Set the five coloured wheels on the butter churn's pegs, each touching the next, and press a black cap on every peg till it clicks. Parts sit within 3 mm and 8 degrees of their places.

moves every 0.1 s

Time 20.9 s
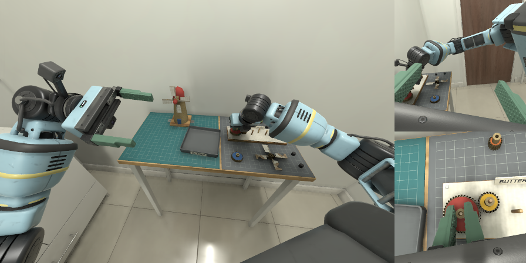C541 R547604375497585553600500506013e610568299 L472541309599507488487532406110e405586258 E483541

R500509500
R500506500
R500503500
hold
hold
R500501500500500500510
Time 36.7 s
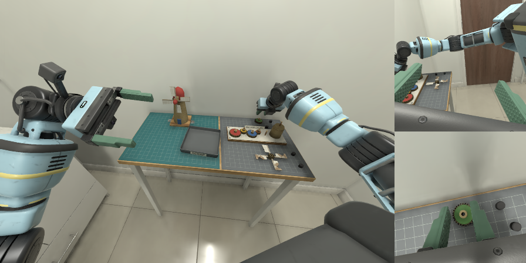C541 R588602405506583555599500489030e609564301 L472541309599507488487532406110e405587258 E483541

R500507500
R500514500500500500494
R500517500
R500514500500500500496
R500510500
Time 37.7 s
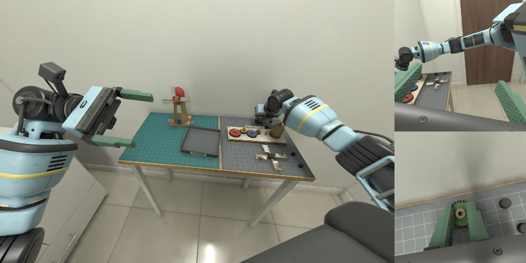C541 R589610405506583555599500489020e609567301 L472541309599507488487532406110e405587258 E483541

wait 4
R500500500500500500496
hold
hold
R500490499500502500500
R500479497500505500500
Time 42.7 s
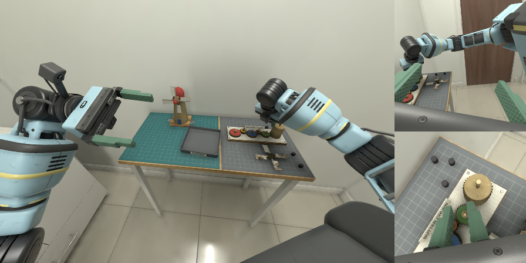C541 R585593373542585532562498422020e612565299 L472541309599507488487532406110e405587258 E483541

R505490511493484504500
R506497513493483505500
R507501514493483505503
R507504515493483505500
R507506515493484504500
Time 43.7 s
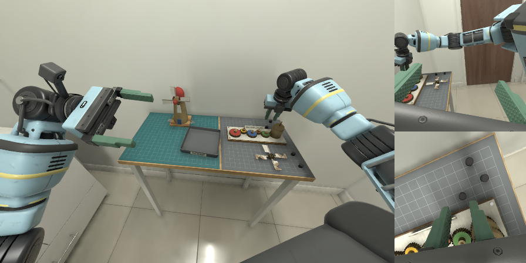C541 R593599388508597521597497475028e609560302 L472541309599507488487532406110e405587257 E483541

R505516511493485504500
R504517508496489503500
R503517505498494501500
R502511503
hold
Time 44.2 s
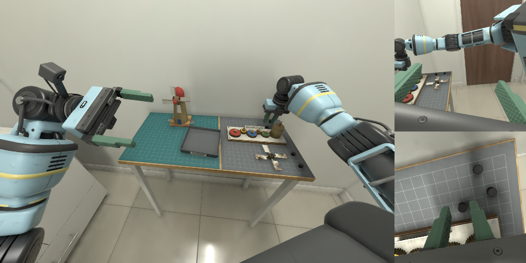C541 R594606391502599515599500489028e603560306 L472541309599507488487532406110e405587257 E483541

hold
hold
R502507500
R502513500500500500496
R501515499
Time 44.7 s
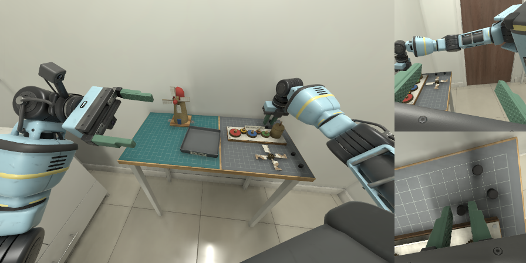C541 R595610391502599515599500489024e603561306 L472541309599507488487532406110e405587257 E483541

R500514499500500500496
R500510500
R500507500
hold
hold
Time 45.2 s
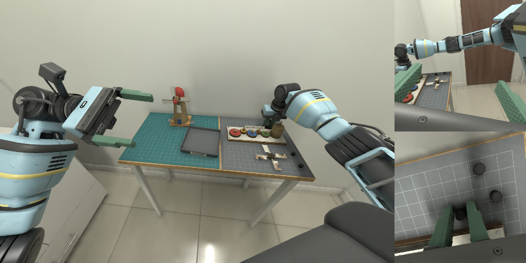C541 R595614391502599515599500489020e603563306 L472541309599507488487532406110e405587257 E483541

R500500500500500500480
hold
hold
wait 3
R500488500
R498475499
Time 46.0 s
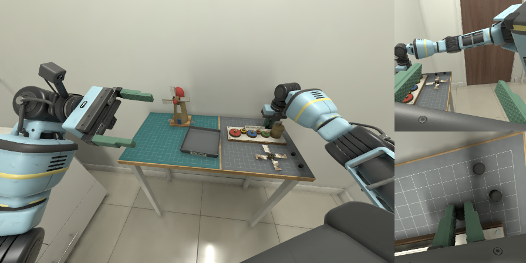C541 R595612391502599515599500489014e603563306 L472541309599507488487531406110e405587257 E483541

R489466491
R478465482
R468475474e517497490
R464488471e514502490
R470501475
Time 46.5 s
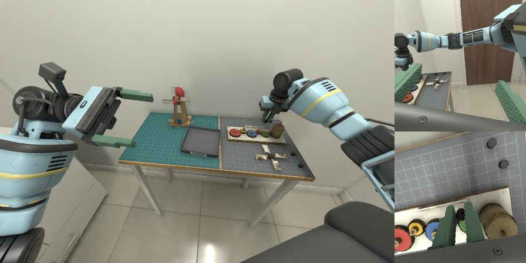C541 R582598381502599516599499489014e610561302 L472541309599507488487532406110e405587258 E483541

R480508483
R489508491
hold
hold
hold
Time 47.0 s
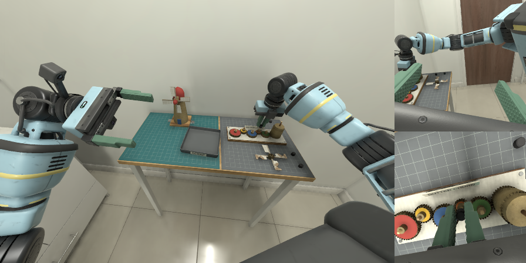C541 R577600376502599515599500489014e611563301 L472541309599507488487532406110e405587258 E483541

R499504500
R499508500
R500509500
R500508500
R500508500
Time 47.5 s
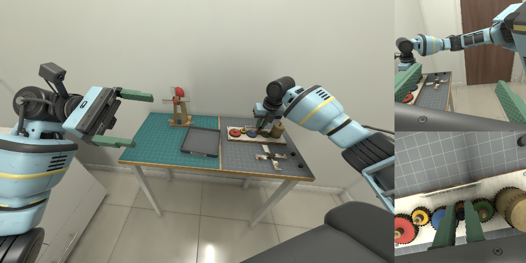C541 R577604376502599515599500489014e611564300 L472541309599507488487532406110e405587258 E483541

R500509501
R500510501
R500512501
R500512500
R500512500
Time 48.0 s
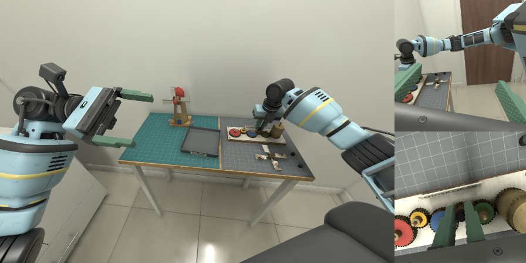C541 R577605377502599516599500489014e611565300 L472541309599507488487532406110e405587258 E483541

hold
hold
R500504500
R500499500
R499498500
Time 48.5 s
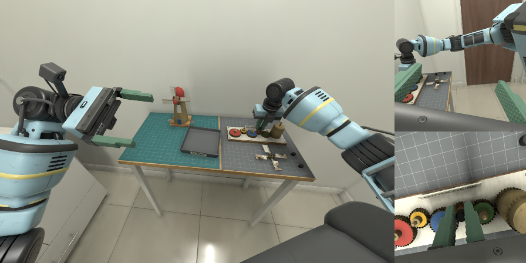C541 R577605376502599515599500489014e611565300 L472541309599507488487531406110e405587257 E483541

hold
hold
hold
R500500500
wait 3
R500500500500500500510
R500500500500500500506
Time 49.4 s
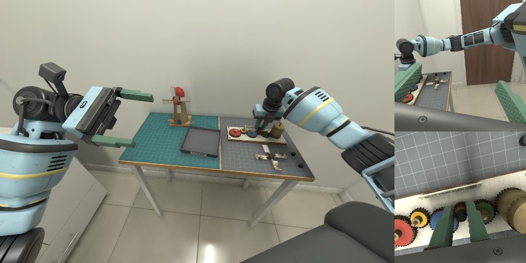C541 R577605376502599516599500489024e611565300 L472541309599507488487532406110e405587257 E483541

R500499500
R500492500
R500482499
R505474494503504499500
R513471487506509498500
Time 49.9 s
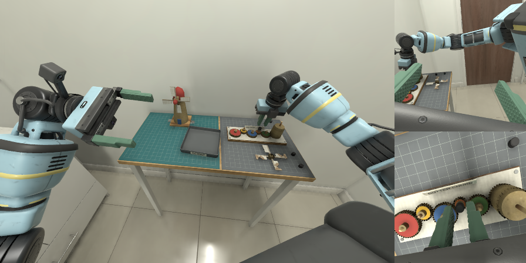C541 R578597375504598519599499485020e612562300 L472541309599507488487532406110e405587257 E483541

R521479479507512497500
R525490473508514497505
R528500470508514497500
R530506467508514497503
R530511467508514497500
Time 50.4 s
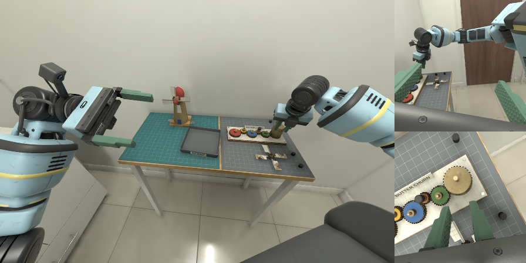C541 R593594359516594531591498460028e629558284 L472541309599507488487532406110e405587257 E483541

R530514468508514497500
R527517470507513497500
R524519473507512497500
R518519480505509498500
R511517488502505499503
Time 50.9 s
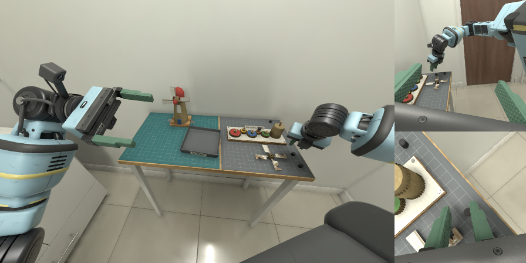C541 R605604345528588538581500441028e641546267 L472541309599507488487532406110e405587258 E483541

R505511494
R502504498
hold
hold
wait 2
R500507500
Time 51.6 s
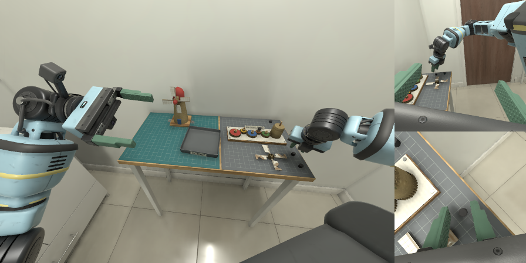C541 R606606344528588538581500441031e641545266 L472541309599507488487532406110e405587257 E483541

R501514500500500500493
R501516500
R500514500500500500492
R500511500
R500507500
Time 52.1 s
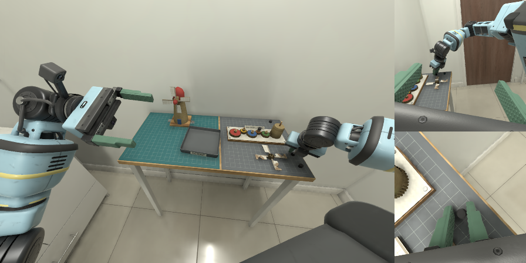C541 R606613344528588538581500441019e641547267 L472541309599507488487532406110e405587257 E483541

R500503500
R500501500
hold
R500500500500500500480
hold
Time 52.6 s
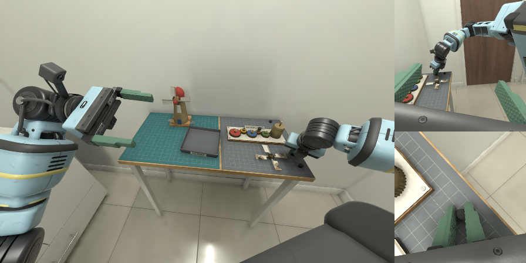C541 R606614344528588538580500441014e641547267 L472541309599507488487532406110e405587257 E483541

hold
hold
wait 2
R499489501500501500500
R498477503500503500500
R492468510500509500500
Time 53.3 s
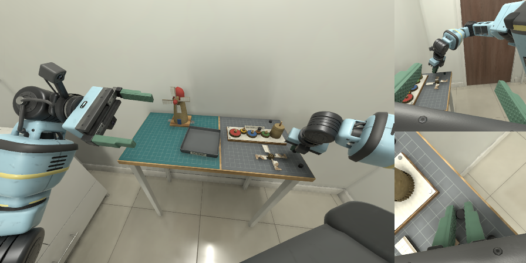C541 R606609345529588537579500439014e641547267 L472541309599507488487532406110e405587257 E483541

R485465520500513500500
R480466528500516500500e473529542
R477471532500517500500e464527548
R474478535500517500500
R472487535500518500500e453513547
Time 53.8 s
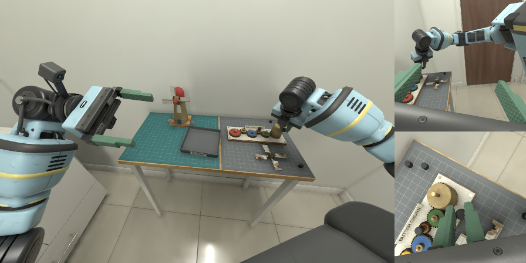C541 R593591362538589526556500417014e625561289 L472541309599507488487532406110e405587258 E483541

R474501532500517499500e457505538
R479514527501515499500e464505527
R488522517501509500500
R495523508
R499515502
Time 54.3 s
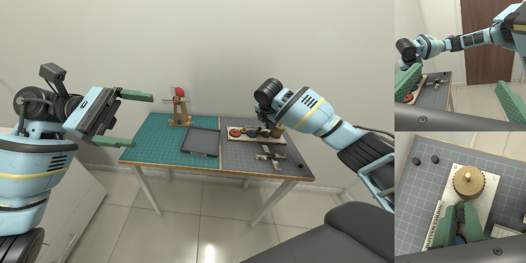C541 R585600372543588519540500408014e609565301 L472542309599507488487532406110e405587257 E483541

hold
hold
hold
R501504500
R501508500
R501509500
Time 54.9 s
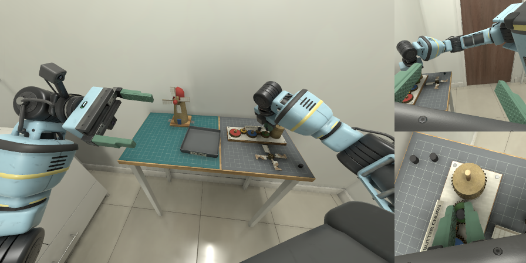C541 R586602372543588519540500408014e609566301 L472542309599507488487532406110e405587257 E483541

R500508500
R500508500
R500510501
R500511501
R500514501
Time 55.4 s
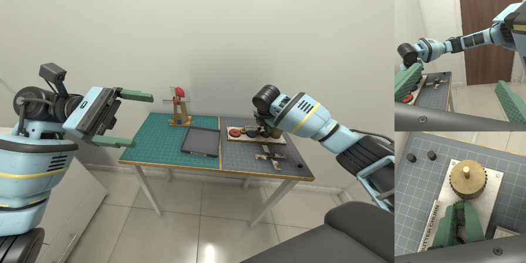C541 R586604372543588520540501408014e609567301 L472541309599507488487532406110e405587258 E483541

hold
hold
hold
R500504501
R500500501
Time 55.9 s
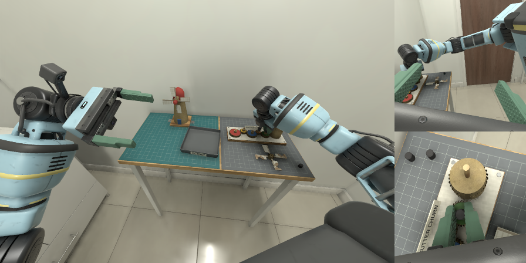C541 R586605372543588519540500408014e609567301 L472542309599507488487532406110e405587258 E483541

R500499501
hold
R500498501
hold
R500498501500500500510
R500498501500500500506
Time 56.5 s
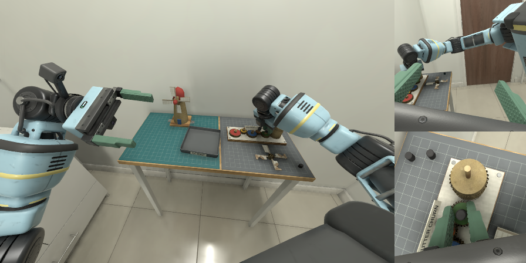C541 R586605372543588519540500408020e609567301 L472541309599507488487532406110e405587257 E483541

R499499500
hold
R500499500
R500490500
R500479500500499500500
R502467502500496500500
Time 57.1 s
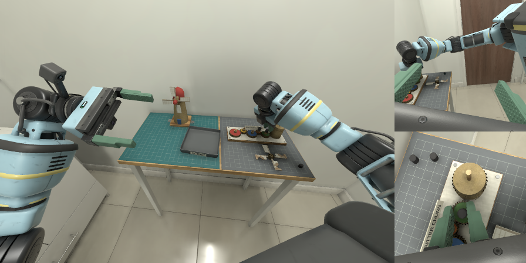C541 R586600372543588519541500409020e609565301 L472542309599507488487532406110e405587257 E483541

R505460505499492501500
R511466510499488501500
R517477515499485502503
R520490518498484502500
R521499519498483502505
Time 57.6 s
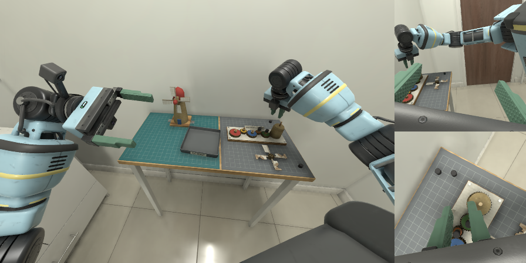C541 R592585378535590526560499420023e612558301 L472542309599507488487532406110e405587257 E483541

R521507520499483501500
R522512521499483502503
R522518520498483502500
R521523519499483502500
R518528517499484501500
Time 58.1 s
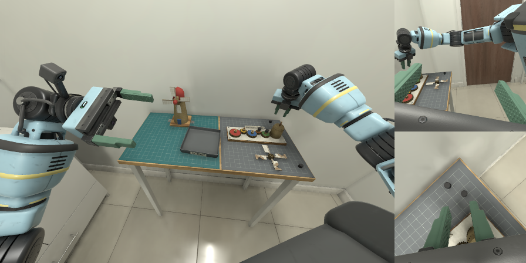C541 R604593389522592532583500444028e615558299 L472542309599507488487532406110e405587257 E483541

R516531514499485501500
R510528509500491501500
R505522505
R502512502
hold
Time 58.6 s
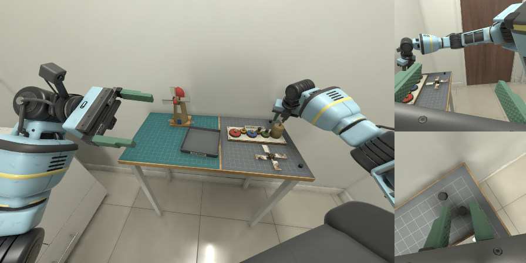C541 R609606393516593534590500456028e614562299 L472542309599507488487532406110e405587257 E483541

R500500500
hold
R500502500
R500507500
R499513500499500500495
R499515500
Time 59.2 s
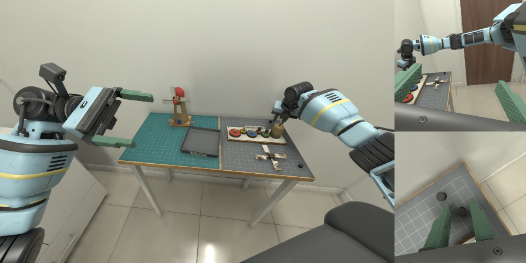C541 R609608393517593534590500455028e613563299 L472542309599507488487532406110e405587257 E483541

R500514500500500500492
R500510500
R500507500
hold
hold
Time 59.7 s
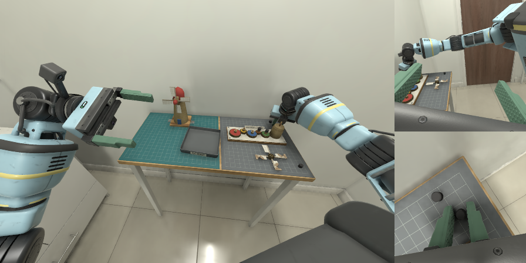C541 R609614393517593533590500455020e613565299 L472542309599507488487532406110e405587257 E483541

R500500500500500500480
hold
hold
hold
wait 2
R499489500500499500500
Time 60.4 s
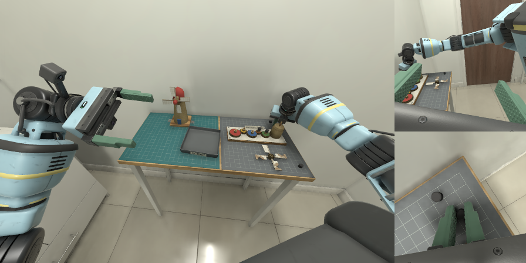C541 R609614393517593533590500455014e613565299 L472542309599507488487532406110e405587257 E483541

R496477498500498500500
R485468493500495500500
R473467487500492500500e511488495
R464473482500490500500
R457482479500490500500
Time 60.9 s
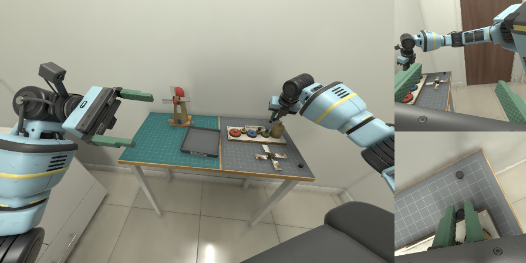C541 R596598387512592536595500468014e617559297 L472541309599507488487531406110e405587258 E483541

R453489477499490500500
R453494477499489500500
R453500477500489500500
R455506479500490501500
R466511484499492501500
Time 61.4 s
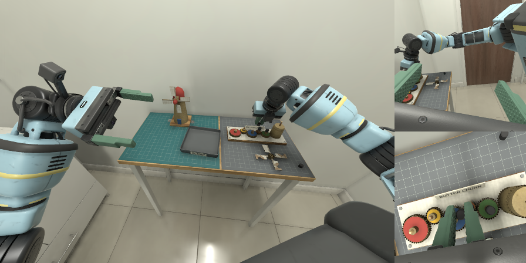C541 R571597375505592538599500486014e617561296 L472541309599507488487532406110e405587258 E483541

R479512490499495500500
R490509495
hold
hold
hold
R501503500
